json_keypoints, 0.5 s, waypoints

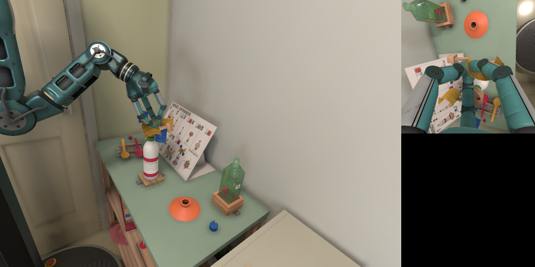R 407 -17 335, 37 -16 -91, -83 39 -41, 0, tips 0 -6 151, 8 4 152, -5 3 151. Base. Camera 306 -601 587, 37 82 -43, 93 -36 11
{"arm": {"points": [362.5, 2.6, 444.9, 415.6, -20.8, 339.4, 399.0, -13.0, 331.3], "thumb": [0.0, -5.6, 151.3], "index": [7.8, 4.5, 152.2], "middle": [-5.2, 3.0, 150.9]}, "base": [0.0, 0.0, 0.000]}

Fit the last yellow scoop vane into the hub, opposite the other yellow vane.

{"arm": {"points": [339.1, 110.6, 453.6, 383.5, 88.3, 342.9, 348.8, 95.2, 333.6], "thumb": [2.0, 11.5, 141.1], "index": [-20.2, -14.5, 128.1], "middle": [13.8, -2.0, 138.8]}}
